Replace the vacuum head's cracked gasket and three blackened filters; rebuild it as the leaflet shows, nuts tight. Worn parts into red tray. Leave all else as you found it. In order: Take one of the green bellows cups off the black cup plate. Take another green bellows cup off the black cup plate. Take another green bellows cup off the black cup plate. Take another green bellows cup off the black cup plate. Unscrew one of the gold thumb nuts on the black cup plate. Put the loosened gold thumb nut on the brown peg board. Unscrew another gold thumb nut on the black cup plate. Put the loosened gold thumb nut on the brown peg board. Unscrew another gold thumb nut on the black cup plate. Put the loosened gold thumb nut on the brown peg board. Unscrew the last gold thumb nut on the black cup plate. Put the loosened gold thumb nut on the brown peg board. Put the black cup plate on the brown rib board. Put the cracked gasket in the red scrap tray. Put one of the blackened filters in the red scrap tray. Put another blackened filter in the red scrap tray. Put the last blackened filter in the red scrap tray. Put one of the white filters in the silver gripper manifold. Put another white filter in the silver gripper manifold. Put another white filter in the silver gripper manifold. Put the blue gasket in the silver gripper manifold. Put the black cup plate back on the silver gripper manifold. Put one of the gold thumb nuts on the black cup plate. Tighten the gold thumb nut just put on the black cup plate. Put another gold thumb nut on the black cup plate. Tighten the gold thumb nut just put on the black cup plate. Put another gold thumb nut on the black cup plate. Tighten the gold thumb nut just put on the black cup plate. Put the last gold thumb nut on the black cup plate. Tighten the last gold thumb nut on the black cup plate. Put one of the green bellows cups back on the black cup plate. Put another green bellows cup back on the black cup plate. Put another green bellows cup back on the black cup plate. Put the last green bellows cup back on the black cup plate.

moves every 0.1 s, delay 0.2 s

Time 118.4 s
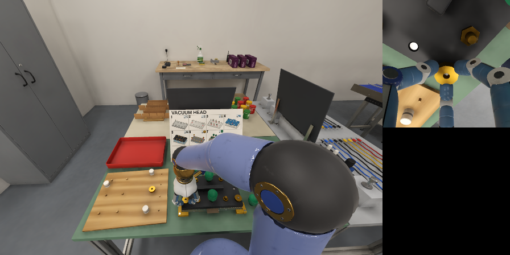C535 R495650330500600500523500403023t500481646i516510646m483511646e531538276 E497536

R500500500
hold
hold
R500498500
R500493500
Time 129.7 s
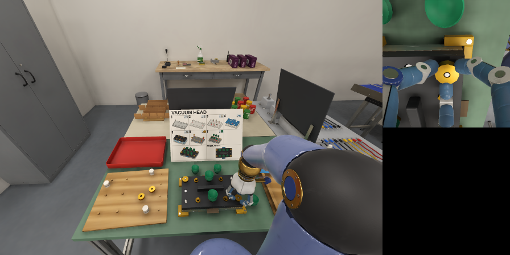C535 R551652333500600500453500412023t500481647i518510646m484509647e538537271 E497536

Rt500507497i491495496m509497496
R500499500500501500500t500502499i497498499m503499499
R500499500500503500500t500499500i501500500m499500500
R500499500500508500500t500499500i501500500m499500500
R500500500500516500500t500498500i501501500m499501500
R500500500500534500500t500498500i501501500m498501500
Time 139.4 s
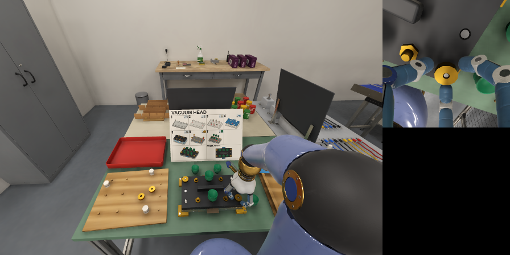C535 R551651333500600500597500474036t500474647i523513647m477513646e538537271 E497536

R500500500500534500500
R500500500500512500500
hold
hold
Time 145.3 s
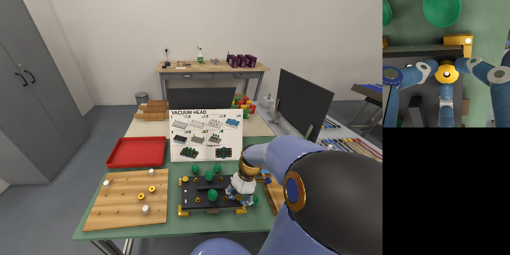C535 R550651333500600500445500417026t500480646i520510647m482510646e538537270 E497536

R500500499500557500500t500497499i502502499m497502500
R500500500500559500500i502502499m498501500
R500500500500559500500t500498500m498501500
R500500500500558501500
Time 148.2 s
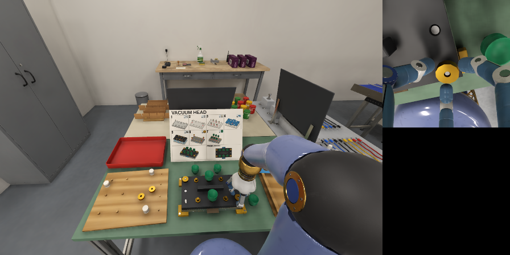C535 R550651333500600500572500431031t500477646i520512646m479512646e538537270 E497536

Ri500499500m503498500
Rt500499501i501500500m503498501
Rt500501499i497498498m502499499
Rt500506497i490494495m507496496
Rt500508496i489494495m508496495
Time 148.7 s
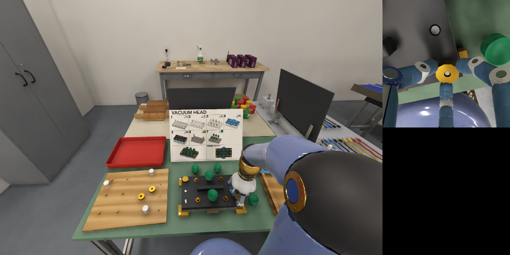C535 R550651333500600500573500431025t500480646i518511646m482510646e538537270 E497536

R500500500500497500500t500509497i488493495m509495495
R500500500500477500500m510495495
R500500500500456500500t500508497
R500500500500447500500t500509496i488492494m511495495
R500500500500445500500t500510495i487490493m513494494
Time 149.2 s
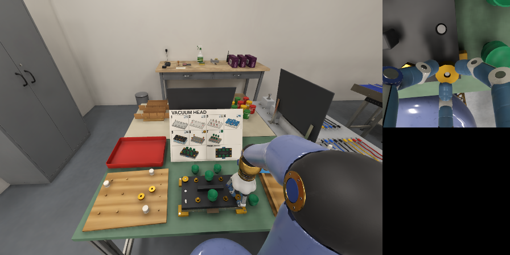C535 R550651333500600500591500459023t500481646i517511646m482509646e538537270 E497536

R500499500500445500500t500511495i486489492m515494493
R500499500500445500500i485488492m516494492
R500500500500445500500t500511495
R500500501500444500500i486488492m517494492
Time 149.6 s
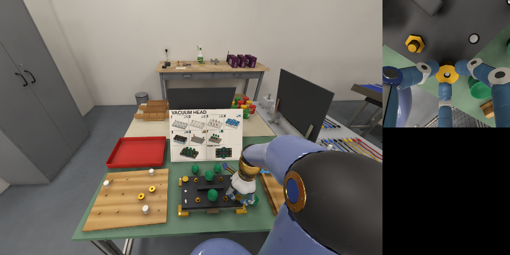C535 R550651333500600500592501539023t500481646i516511646m482509646e538537270 E497536

R500499501500445500500
R500499501500445500500
R500500501500445499500
R500500501500445499500
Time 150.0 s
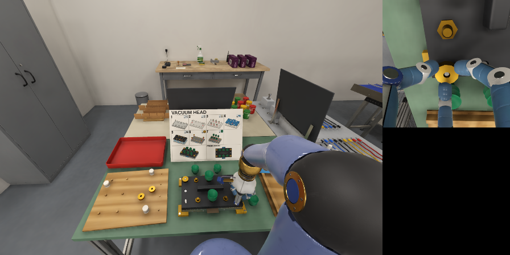C535 R550651332500600499532501595023t500481646i516510646m482509646e538537270 E497536

R499499501500444500500m517496492
R499499501500445500500
R499500501500445500500
R499500501500445500500
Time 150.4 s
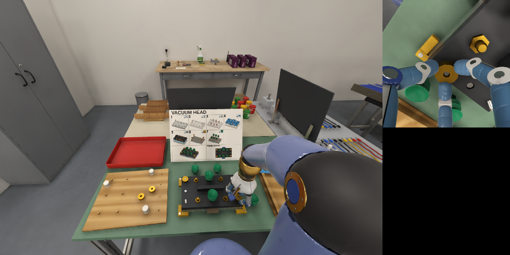C535 R551651332500600500452500588023t500481646i517510646m482509646e538537270 E497536

R499499501500445500500
R499499501500444499500
R498500500500444499500
R498499500500444500500
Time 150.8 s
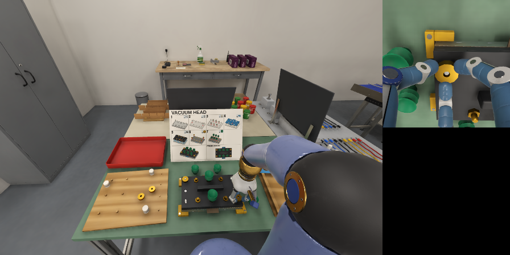C535 R551650333500600500403500525023t500481646i517509646m483509645e538537270 E497536

R499499500500444500500
R499500500500445500500t500513494m515496493
R499499500500445500500
R499499500500449500500
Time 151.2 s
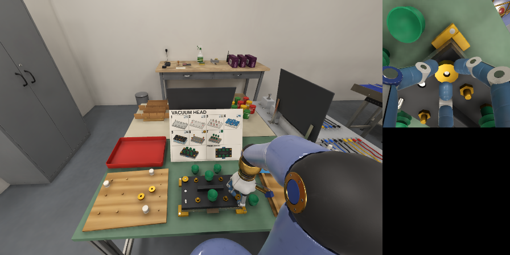C535 R551650333500600500417500445023t500480646i518509646m483509645e538537270 E497536

R499500500500467500500
hold
hold
hold
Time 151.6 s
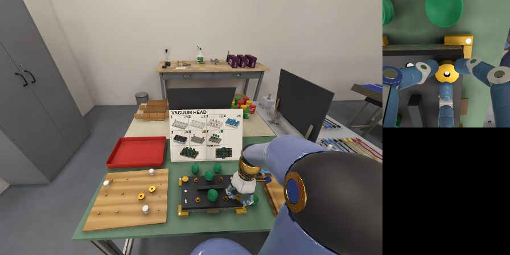C535 R551650333500600500453500412023t500481646i518509646m483509645e538537270 E497536

R499499499500501500500t500506497i492495496m508498497
R499499499500503500500t500501500i499500500m501500500
R500500500500509500500t500499500i501501500m499501500
R500500500500517500500t500499500i501501500m498501500
R500500500500533501500t500498500i501501500
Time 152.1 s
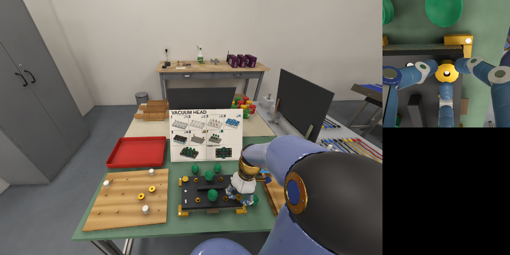C535 R551650333500600500448500415026t500479646i519510647m483510646e538537270 E497536

R500500499501549501500t500498500i502501500m498501500
R500500500500557500500t500498500i502502500m498501500
R499500500500557500500
R500500501500558500500t500499500
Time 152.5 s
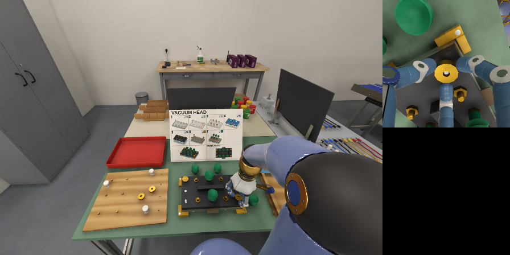C535 R551650333500600500407500463030t500477646i521511647m481511646e538537270 E497536

R500499500500558500500t500499500m499501500
R500499500500558501500
R500500500500558501500t500499500i500501500m498501501
R500500500500558500500t500499500
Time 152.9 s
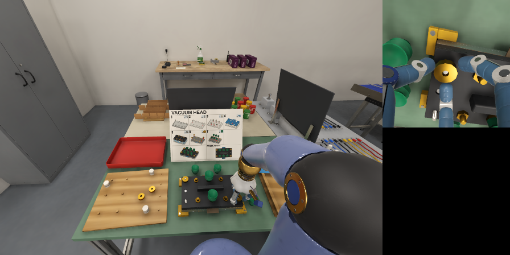C535 R550650333500600500412500548033t500475646i523512647m479512646e538537270 E497536

R500500500500557500500
R500500500500558501500t500499500
R501500500500558501500
R500500501500558500500
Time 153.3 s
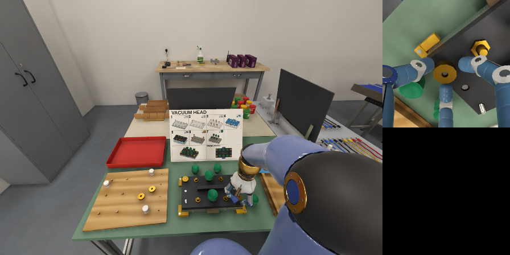C535 R550650333500600500480500598035t500474647i522513647m478512647e538537270 E497536

R500500500500558500500
R500500500500558500500
R500499500501558500500
R500499500501558500500
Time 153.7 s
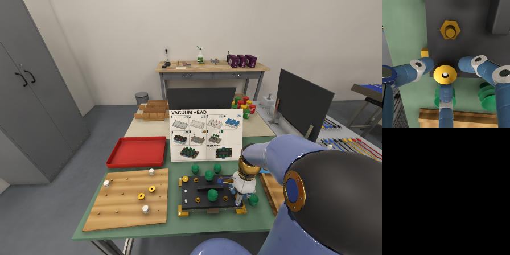C535 R550650333500600499562501579035t500474647i522513647m478512647e538537271 E497536

R500500500500557501500
R500500500500558501500
R500500500500558500500
R500500500500557500500
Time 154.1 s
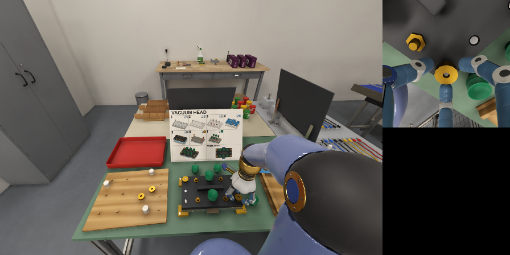C535 R550650333499600500600501503035t500474647i522513647m478512647e538537270 E497536

R500500500500553500500
R500500500500534500500
R500499500500512500500
R500499500500502500500
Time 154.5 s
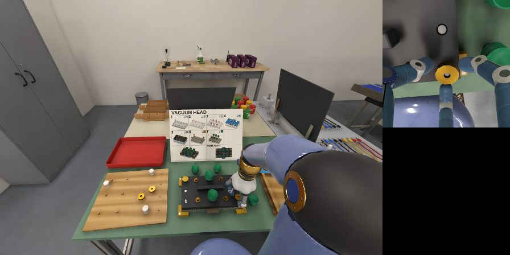C535 R550650333500600500577500437035t500474647i522513647m478512647e538537270 E497536

R500500500
Rt500503500i497498500m503499500
Rt500505500i495497500m505498500
hold
Rt500505500i495497500m505497500
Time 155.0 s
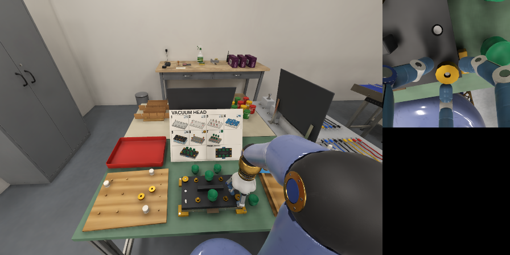C535 R550650333500600500576500435033t500475647i521512647m479512647e538537270 E497536

Rt500505500i499499499m500500499
Rt500505500m500500499
Rt500502499i494497498m505497498
Rt500506497i488493495m512493495
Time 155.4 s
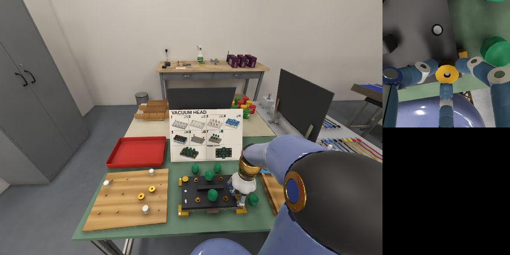C535 R550650333500600500576500435026t500481647i519511647m481511647e538537270 E497536

Rt500508496i485492494m515491494
hold
R500499500500496500500t500508496
R500499500500476500500t500509496
R499500500500454500500i486494493m514493493
R499500500500443500500t500510495i485493492m516493492
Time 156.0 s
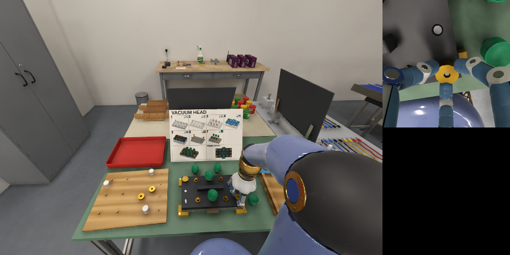C535 R551650333500600500581500441023t500481646i517509647m482510647e538537270 E497536

R500499500500440500500t500511495i484492492m518492491
R500499500500441500500t500512494i483490491m519491490
R500499501500441500500
R500499501500442500500
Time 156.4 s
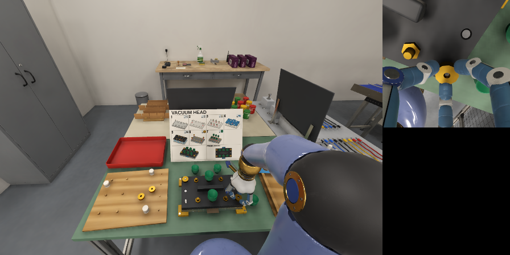C535 R550650333500600499598500521023t500482646i517510647m482510647e538537270 E497536

R500499501500441500500
R500499501500441500500
R500499501500441500500
R500499501500441500500i485492492m520493491
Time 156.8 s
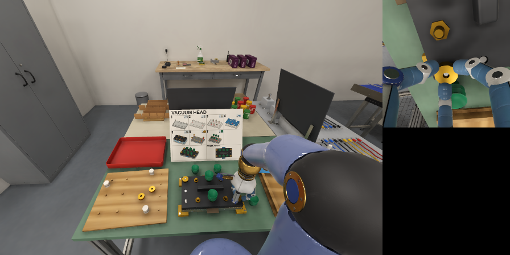C535 R550650333500600499546501589022t500481646i516509647m481509647e538537270 E497536

R500499501500441500500
R500499502500441500500
R500499502500441500500
R500499502500440500500
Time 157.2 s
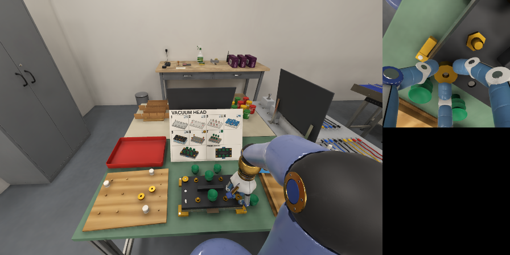C535 R550650333500600499460501592022t500481646i516508647m482509647e538537270 E497536

R499499502501441500500
R499499501501442500500i483494492
R499499501500441500500
R499499502500440499500
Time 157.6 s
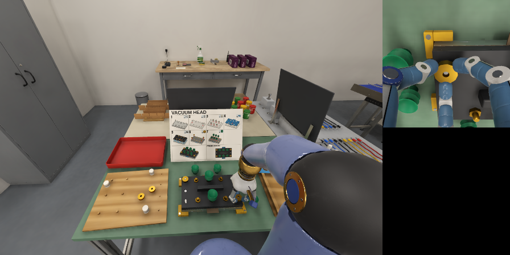C535 R550650333500600500404500527022t500480646i518507647m483509647e538537270 E497536

R499498502500441499500
R499498501500441500500t500514494i481494491m517493491
R499497501500446500500
R499497501501465500500
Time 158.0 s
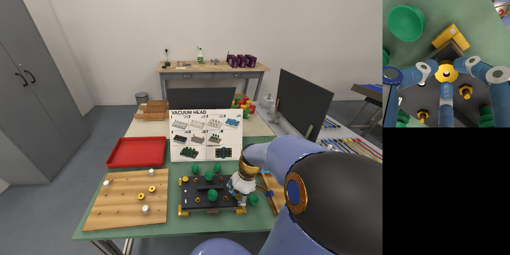C535 R551650333500600500418500442023t500481646i518508647m484510647e538537270 E497536

Rt500512494m517490491
R499499500500498500500
hold
Ri480494490
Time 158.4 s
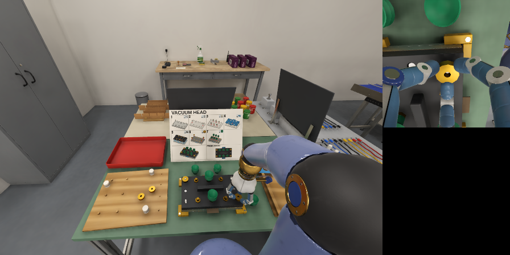C535 R551649333500600500449500414022t500482646i518509647m483511647e538537269 E497536

hold
hold
R499496500
R499490500
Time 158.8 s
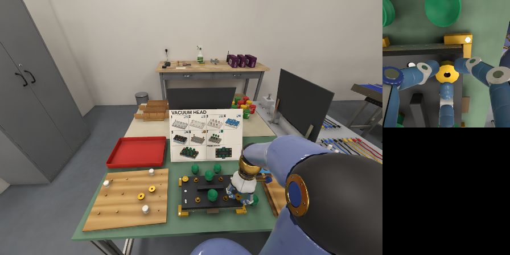C535 R551649333500600500450500414022t500482646i518509647m483510647e538537269 E497536

R498480500500503500500
R495468501500506500500
R482468504500517500500
R461478507500533501500
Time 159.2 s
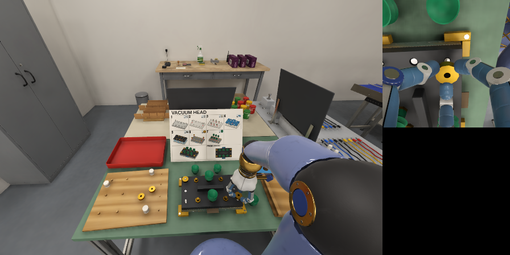C535 R550643333500600500447501415022t500482646i517510647m482510647e538536263 E497536

R447490511500542501500
R443496512500545501500
R441499512499546501500
R441500511500546501500
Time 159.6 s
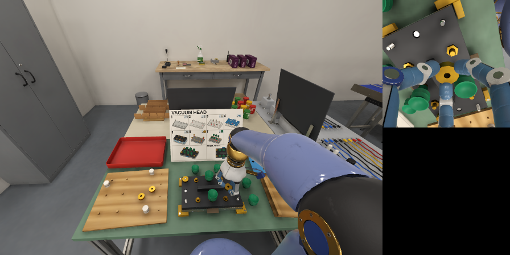C535 R533635337501600501413501451022t500482646i516510647m482510647e536536264 E497536

R440501512500546501500
R440501512500546502500
R440500512500546502500t500511495i482493491m520491489
R441500512501545502500
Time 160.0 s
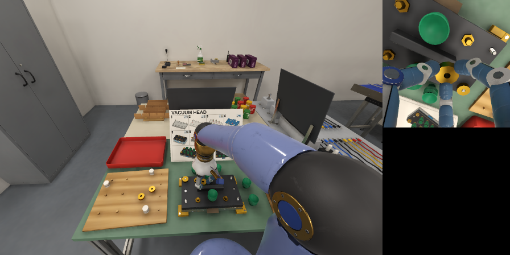C535 R507635342502600500402502517022t500482646i516510647m482510647e532537275 E497536

R440500512501546501500e476509527
R441501512500546501500
R440500512500546502500
R441500512501545502500
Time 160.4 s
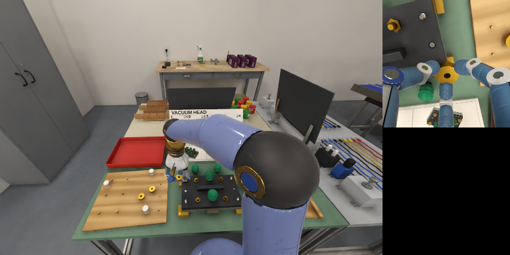C535 R481635347501600499435501576022t500482646i516510647m482510647e522542287 E497536

R440501512501546501500
R440502512501546501500
R450515510501540501500
R465534507501530501500
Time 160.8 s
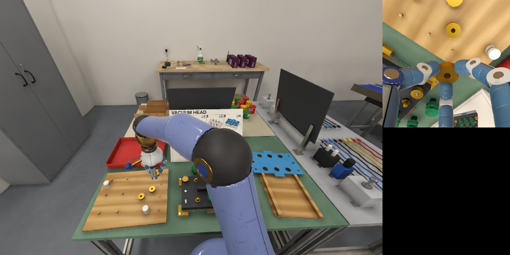C535 R455635352501600499498501600022t500482646i516510647m482510647e507550297 E497536

R479546505501518501500
R492547503501507501500
R499540501
R501529500500500501500
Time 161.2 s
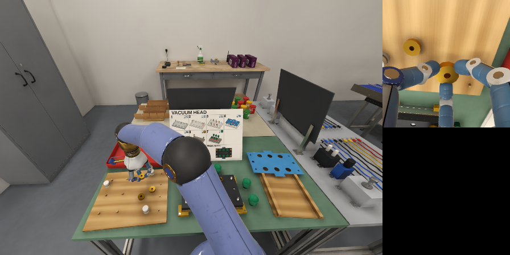C535 R442649355501600499535500594022t500482646i516510647m482510647e496559302 E497536

R501517500
hold
hold
hold
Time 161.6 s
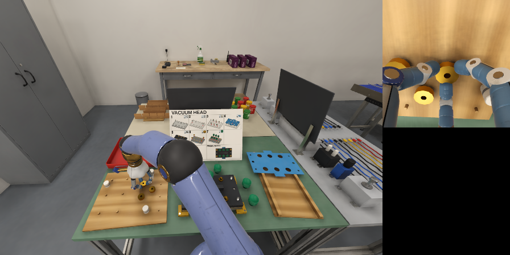C535 R442660355501600499536500593022t500482646i516510647m482510647e495562304 E497536

Rt499510496i483492492m521492489
Rt499510496i484493492m520492490
Rt500505498i492496497m510496496
R500500500500502500500t500500499i499500500m500499500
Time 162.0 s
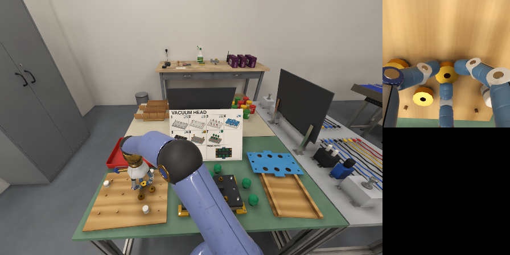C535 R442660355500600500536500593022t500482646i517510647m482511647e495562304 E497536

R500500500500503500500t500499500i500501500m499500500
R500500500500503500500t500498500i501501500m498500500
Rt500498500i501502500m498501500
Rt500497499i502502499m497501499
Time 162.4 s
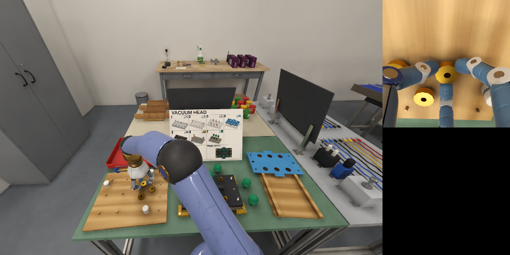C535 R442660355500600500539500592026t500480646i518511647m480511648e495562304 E497536

R501493500t500494500i506504499m495503499
R501483500i505502499m496502499
R502473500500504500500t500496501m498502500
R503466500500510500500t500498501
